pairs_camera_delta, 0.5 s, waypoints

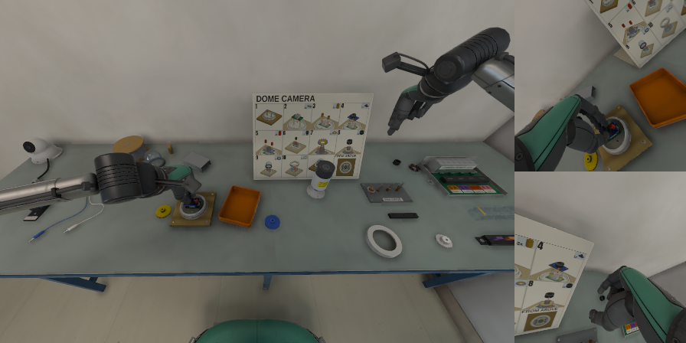R 387 -131 492, 0 67 74, 49 -65 58, 20, tips 14 23 125, 15 70 126, 6 44 74, -10 41 66, -21 39 59. L -190 68 475, -2 68 73, -9 73 -68, 8, tips 16 -34 124, 24 -55 126, 6 -59 126, -10 -40 66, -22 -39 59. Base. Head 0 32. Camera 1177, 0 -68 -74

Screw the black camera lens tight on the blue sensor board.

R: position x=+0 y=+0 z=+0 grip=-1 thumb thumb_x=+0 thumb_y=+0 thumb_z=+0 index index_x=+0 index_y=+0 index_z=+0 middle middle_x=+0 middle_y=+0 middle_z=-1 ring ring_x=+0 ring_y=+0 ring_z=+0 little little_x=-1 little_y=+0 little_z=-1 | L: position x=-2 y=-1 z=+0 rotation rx=+0.1 ry=+34.0 rz=+36.3 grip=-8 thumb thumb_x=+1 thumb_y=-13 thumb_z=-4 index index_x=-1 index_y=+4 index_z=-3 middle middle_x=+0 middle_y=+7 middle_z=-3 ring ring_x=+0 ring_y=+0 ring_z=-5 little little_x=+2 little_y=-1 little_z=-5 | base forward=+0 left=+0 turn_left=+0.0
